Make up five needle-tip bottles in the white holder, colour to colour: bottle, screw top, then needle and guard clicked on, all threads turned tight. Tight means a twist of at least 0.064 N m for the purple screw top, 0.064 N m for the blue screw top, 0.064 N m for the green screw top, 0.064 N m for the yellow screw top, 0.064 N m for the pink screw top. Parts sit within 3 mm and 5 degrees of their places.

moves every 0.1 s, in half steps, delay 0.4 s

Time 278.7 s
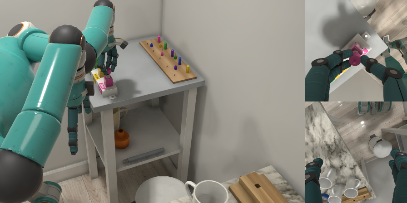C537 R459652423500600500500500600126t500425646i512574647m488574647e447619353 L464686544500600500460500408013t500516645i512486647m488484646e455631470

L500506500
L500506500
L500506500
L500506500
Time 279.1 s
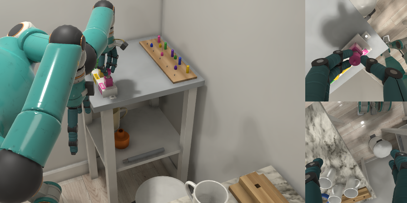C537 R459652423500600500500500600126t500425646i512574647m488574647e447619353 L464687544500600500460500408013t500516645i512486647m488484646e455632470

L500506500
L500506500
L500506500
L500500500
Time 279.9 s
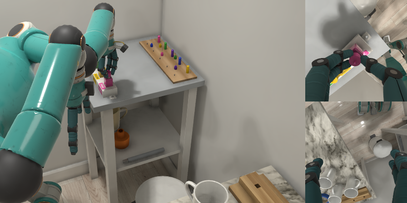C537 R459652423500600500500500600126t500425646i512574647m488574647e447619353 L464689544500600500460500408013t500516645i512487647m488484646e455634470

hold
L500500500500506500500
L500500500500540500500
L500500500500576500500t500491496m500507497
L498500500500592500500
L498502500500596500500e494480501
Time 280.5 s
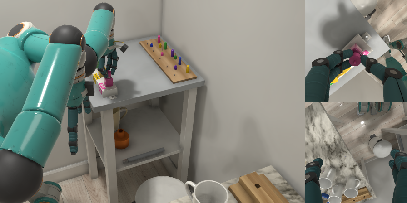C537 R459652423500600500500500600126t500425646i512574647m488574647e447619353 L464689544500600500459500409013t500516645i512487647m488484646e455634470

L498502500500596500500i500507497m500507498
L498500502500594500500e493474503
L500500502500594500500
L500500500500596500500
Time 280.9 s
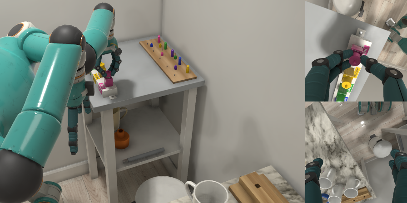C537 R459652423500600500500500600126t500425646i512574647m488574647e447619353 L464689544500600500417500445013t500515645i512487647m488484646e455632470

L500500500500596500500
L500502502500596500500e493476503
L500500502500596500500
L500500502500594500500
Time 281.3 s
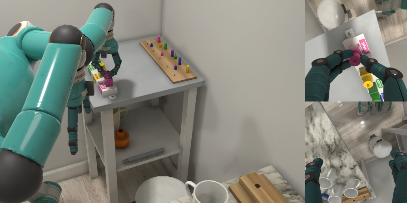C537 R459652423500600500500500600126t500425646i512574647m488574647e447619353 L464689544500600500401500514013t500515645i512487646m488484646e453626470

L500500502500594500500
L500500500500588500500e491474504
L500500500500556500500
L500500500500520500500
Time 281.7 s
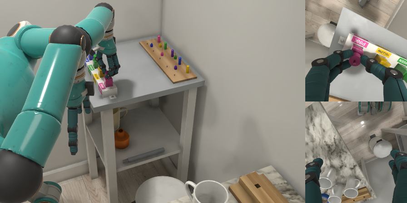C537 R459652423500600500500500600126t500425646i512574647m488574647e447619353 L464690544500600500435500576013t500515645i512487646m488484646e452622471

hold
hold
Lt500495499i500503499m500504499
L500500500500498500500t500499500i500501500m500501500
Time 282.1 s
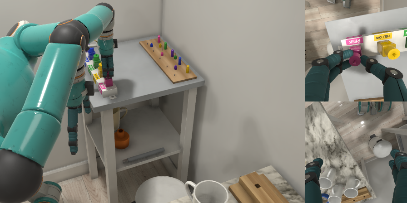C537 R459652423500600500500500600126t500425646i512574647m488574647e447619353 L464690545500600500481500598013t500515645i512487646m488484646e451617472

L500500500500496500500t500502500i500499500m500498500
L500500500500494500500t500503500i500497500m500497500
L500502500500482500500t500504500i500496500m500496500
L500500500500464500500t500504500i500495500m500496500
L500500500500434500500m500498500
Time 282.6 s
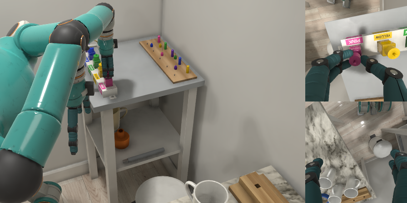C537 R459652423500600500500500600126t500425646i512574647m488574647e447619353 L464690545500600500481500598014t500516645i512486646m488484646e451617472

L500500498500408500500i500496500m500499500
L500500498500396500500t500501500m500499500e506524493
L500500498500394500500
L500500498500394500500
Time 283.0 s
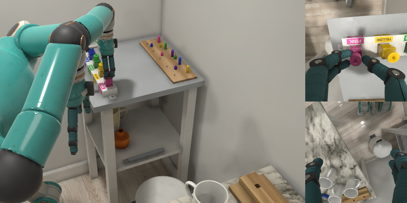C537 R459652423500600500500500600126t500425646i512574647m488574647e447619353 L464690545500600500466500594021t500520646i512483647m488480646e451618472

L500502498500392500500e505524495
L500500498500392500500
L502500500500394500500
L502500500500394500500e508522502
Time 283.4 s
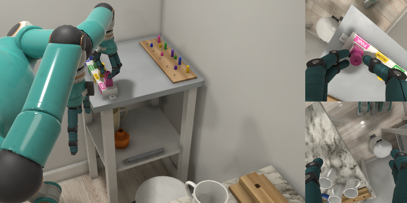C537 R459652423500600500500500600126t500425646i512574647m488574647e447619353 L464690544500600500411500546026t500522645i512479647m488479646e452624471

L502500500500394500500
L502500500500392500500e506520499
L502500500500392500500
L502500500500394500500
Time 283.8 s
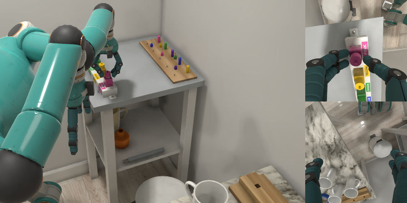C537 R459652423500600500500500600126t500425646i512574647m488574647e447619353 L464690544500600501406500467026t500522645i512479647m488479646e454630470

L502500500500394500500e506518501
L502500502500394500500
L500500502500394500500
L500500502500392500500e506516501
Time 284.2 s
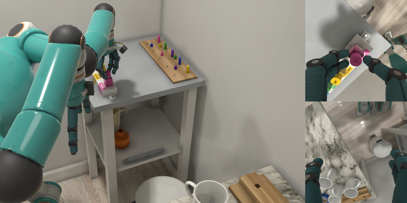C537 R459652423500600500500500600126t500425646i512574647m488574647e447619353 L464690544500600501459501409026t500522645i512479647m488479646e455634470

L500500502500392500500
L500500502500394500500
L500500502500394500500e505514503
L500500502500394500500
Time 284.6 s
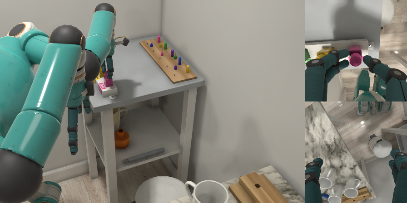C537 R459652423500600500500500600126t500425646i512574647m488574647e447619353 L465690544500600501538501408026t500522645i512479647m488479646e457639470

L500500502500392500500
L500502502500392500500e503508503
L498502502500394500500e497484497
L498500500500394500500
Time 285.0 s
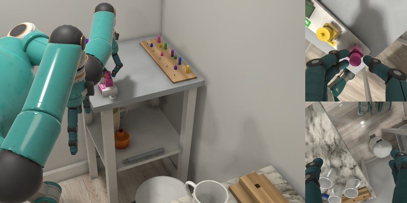C537 R459652423500600500500500600126t500425646i512574647m488574647e447619353 L465690545500600500593500464026t500522645i512479647m488479646e458642471

L498498500500394500500
L498500500500394500500e503516503
L498502500500400500500
L500500500500438500500
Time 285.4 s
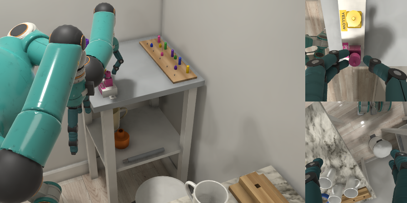C537 R460652423500600500500500600126t500425646i512574647m488574647e447619353 L464690545500600500590500544026t500522645i512479647m488479646e459643471

L500500500500478500500
hold
hold
L500500500500502500500t500496500i500504500m500504500
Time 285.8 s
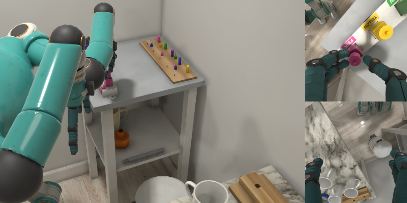C537 R459652423500600500500500600126t500425646i512574647m488574647e447619353 L464690545500600500532499595026t500522645i512479647m488479646e459647472

Lt500495500i500505500m500505500
L500500500500504500500t500495500i500505500
L500500500500506500500t500495500i500505500m500505500
L500500500500514500500t500495500i500505500m500505500
L500500500500528500500t500500499i500505500m500501500
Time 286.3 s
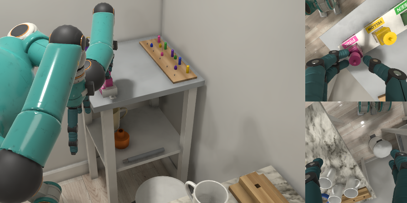C537 R459652423500600500500500600126t500425646i512574647m488574647e447619353 L464690545500600500523499597025t500522645i512479647m488479646e460647472

L500500500500560500500t500495498i500504499m500503499e497486497
L502500500500592500500t500490496i500507497m500507497
L502500500500606500500t500485494i500510496m500510496e496480499
L502500500500608500500i500509496m500510496
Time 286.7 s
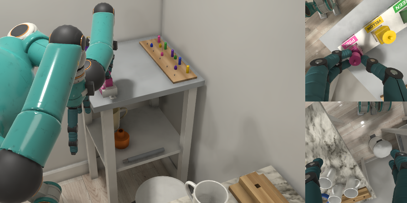C537 R459652423500600500500500600126t500425646i512574647m488574647e447619353 L464690545500600500529499596016t500517646i512484647m488484647e460647472

L502500498500606500500t500486494i500510496m500511496e493480494
L502500498500608500500
L502500498500608500500
L502500500500608498500e495482497
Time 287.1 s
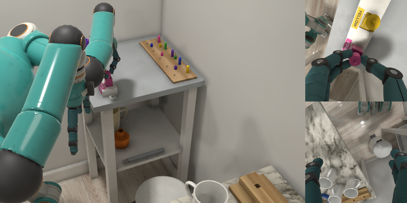C537 R459652423500600500500500600126t500425646i512574647m488574647e447619353 L464690545500600500579500562013t500516645i512486647m488485646e459644471

L500500498500608498500
L500500498500608500500e491478494
L500500498500608500500
L500500498500608500500
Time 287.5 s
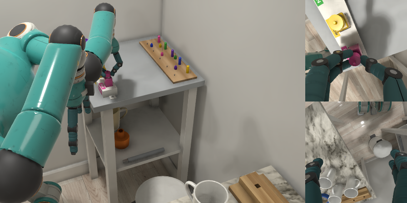C537 R459652423500600500500500600126t500425646i512574647m488574647e447619353 L465690545500600500599500485012t500515645i512486646m488485646e458640471

L498500498500606500500e492480498
L498500498500606500500
L498500500500608500500
L498500498500608500500e490474500
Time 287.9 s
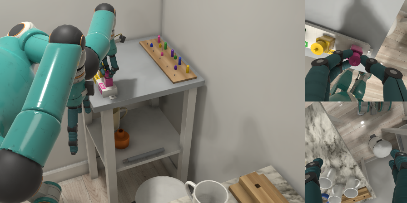C537 R459652423500600500500500600126t500425646i512574647m488574647e447619353 L465690544500600500556500417012t500515645i512486646m488485646e456635470

L498500498500608500500
L498500500498608500500
L498500500498606500500
L498500500500606500500e491476502
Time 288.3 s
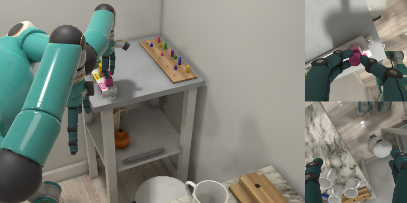C537 R459652423500600500500500600126t500425646i512574647m488574647e447618353 L464690544500600501478500402012t500515645i512486646m488485646e455632470

L498500502500608500500
L498500502500608500500
L500500502500608500500e492472506
L500500500500608500500
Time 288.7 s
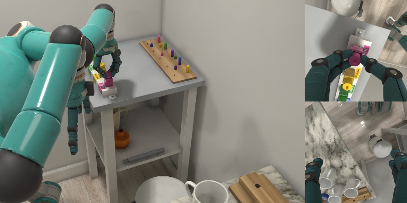C537 R459652423500600500500500600126t500425646i512574647m488574647e447619353 L464690544500600500414500449012t500515645i512486646m488485646e453627470

L500500500500608500500
L500500502500608500500e492470508
L500500502500608500500
L500500502500600500500
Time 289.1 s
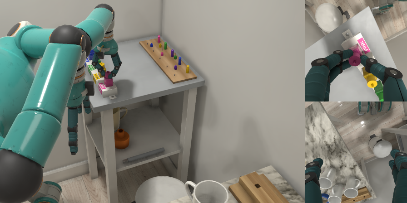C537 R459652423500600500500500600126t500425646i512574647m488574647e447619353 L464690544500600500404500528012t500515645i512486646m488485646e451621471

L502500500500562500500
hold
hold
hold
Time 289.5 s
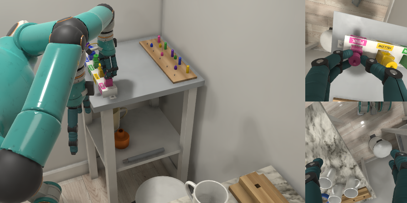C537 R459652423500600500500500600126t500425646i512574647m488574647e447619353 L464690545500600500455500590012t500515645i512486646m488485646e450615473

Lt500493498i500505498m500506498
L500500500500498500500t500501500i500501500m500501500
L500500500500496500500t500502500i500498500m500498500
L498500500500494500500t500502500i500497500m500497500
L498500500500482500500t500503500i500496500m500496500
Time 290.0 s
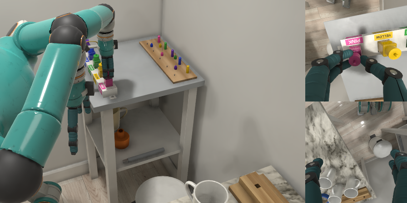C537 R459652423500600500500500600126t500425646i512574647m488574647e447619353 L464690545500600500481500598012t500515645i512486646m488485646e449613474

L500500500500466500500t500504500i500494500m500495500
L500500500500436500500t500504500e503512495
L500500498500410500500m500498500
L500500498500400500500
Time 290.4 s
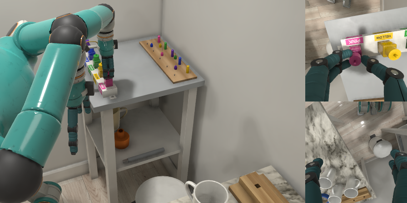C537 R459652423500600500500500600126t500425646i512574647m488574647e447619353 L464690545500600500479500598017t500518645i512484647m488483647e449613473

L500500498500398500500t500501500
L500500498500396500500e505520495
L500500500500396500500
L500500500500398500500
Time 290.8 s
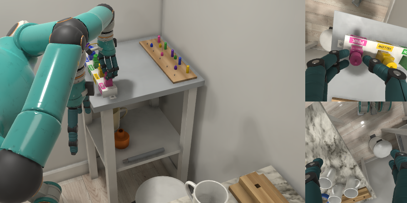C537 R459652423500600500500500600126t500425646i512574647m488574647e447619353 L464690544500600500437500578026t500522646i512479647m488479647e450617472

L502500498500398500500
L502500498500396500500e506520499
L502500500500396500500
L502500500500398500500
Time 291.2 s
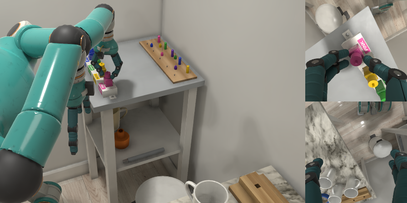C537 R459652423500600500500500600126t500425646i512574647m488574647e447619353 L464690544500600501401500511027t500522646i512478647m488479647e452622471

L502500500500398500500e507522497
L502500500500398500500
L502500502500396500500e508518502
L502502502500396500500
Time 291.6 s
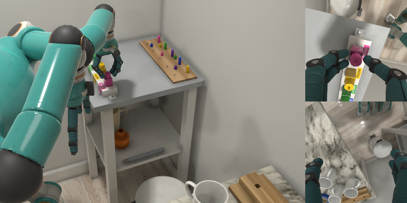C537 R459652423500600500500500600126t500425646i512574647m488574647e447619353 L464690544500600500422500437027t500523646i512478647m488479647e453628470

L502500502500398500500e506516499
L500500500500398500500
L500500502500396500500
L500500502500396500500e506516501
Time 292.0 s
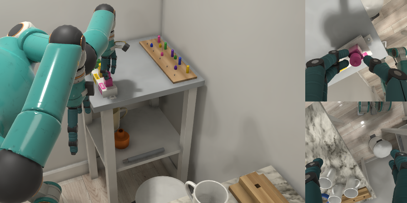C537 R459652423500600500500500600126t500425646i512574647m488574647e447619353 L464690544500600500489500401027t500523646i512478647m488479647e455632470

L500500502500398500500
L500500502500398500500
L500502502500398500500e504516499
L500500500500398500500
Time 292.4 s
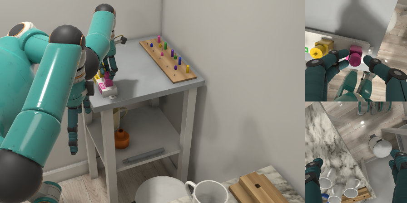C537 R459652423500600500500500600126t500425646i512574647m488574647e447619353 L465690544500600500563500422027t500523646i512478647m488479647e457637470

L498500500500396500500
L498500502500396500500e505518503
L498500502500396500500
L498500502500398500500e503510503
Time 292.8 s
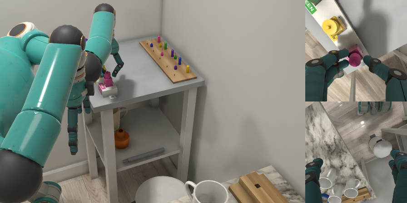C537 R459652423500600500500500600126t500425646i512574647m488574647e447619353 L465690545500600500600500498027t500523646i512478647m488479647e458641471

L498500500500406500500
L498500500500440500500
L500500500
hold
